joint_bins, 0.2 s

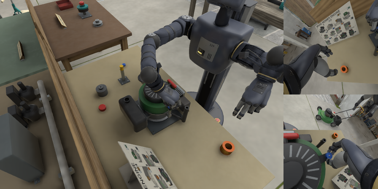R joints 96 -5 -85 46 126 -87 -72, 533 124 955, 0 -1 -100, -57 82 0, 19, tips 14 30 124, 24 65 125, 6 64 124, -9 41 57, -22 42 52. L joints 133 84 -92 126 87 -98 51, 400 371 1073, 0 0 -100, -98 -22 0, 58, tips 15 -10 125, 24 -83 126, 6 -83 125, -10 -40 66, -22 -39 60. Torso joints 572. Base. Camera 932 451 1639, -37 -53 -76, -78 62 -4

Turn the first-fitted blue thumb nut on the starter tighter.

137 153 113 179 121 182 200 9 129 133 126 128 126 128 128 126 127 127 129 127 128 128 128 129 128 129 127 129 127 127 153 128 128 128 128 128 128 128 128 128 128 128 128 128 128 128 126 128 128 128
